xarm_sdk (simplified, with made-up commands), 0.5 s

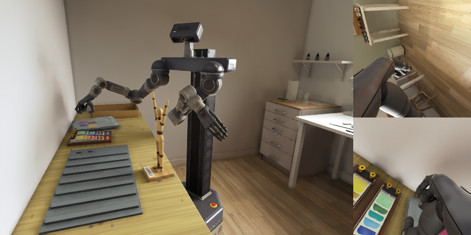R 477 -521 156, 0 0 -100, 86 -51 0, 25, tips 16 19 106, 16 75 108, 6 44 74, -10 41 65, -22 39 60. L 199 342 186, -70 29 -65, -58 -76 29, 96, tips 15 12 123, 21 -106 124, 4 -106 125, -13 -107 122, -28 -104 102. Base. Camera 1057 882 533, -70 -66 -27, -69 72 1
right.set_servo_cartesian([476.7, -520.7, 155.6, 179.7, 0.2, 59.4])
right.set_gripper_position(219)
right.move_thumb(16.1, 19.4, 106.3)
right.move_index(16.3, 74.6, 107.7)
right.move_middle(6.5, 43.6, 74.2)
right.move_ring(-9.8, 40.5, 65.1)
right.move_little(-21.7, 38.7, 59.5)
left.set_servo_cartesian([198.7, 341.5, 185.6, 156.0, 44.6, -54.7])
left.set_gripper_position(850)
left.move_thumb(15.0, 12.0, 123.1)
left.move_index(21.1, -105.7, 124.2)
left.move_middle(4.0, -106.2, 125.3)
left.move_ring(-12.5, -106.9, 121.5)
left.move_little(-28.2, -104.4, 102.2)
base.move(0.0, 0.0, 0.0)

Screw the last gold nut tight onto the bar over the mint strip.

right.set_servo_cartesian([440.6, -508.9, 179.7, 180.3, 0.1, 59.5])
right.set_gripper_position(221)
right.move_thumb(15.7, 19.5, 106.8)
right.move_index(16.7, 74.5, 107.5)
right.move_middle(6.5, 43.5, 73.7)
right.move_ring(-9.8, 40.5, 66.3)
right.move_little(-21.6, 38.7, 59.7)
left.set_servo_cartesian([198.9, 341.5, 185.6, 155.9, 44.5, -54.8])
